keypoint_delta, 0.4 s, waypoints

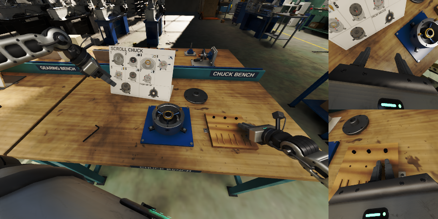R 389 450 313, -13 58 80, 99 0 15, 11. L -255 284 459, 42 86 28, 56 0 -83, 70. Base. Head 19 47. Camera 493, 0 73 68, 100 0 0

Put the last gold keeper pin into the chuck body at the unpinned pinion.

R460450502491500496469500496 L499499499 B500500500 E500499
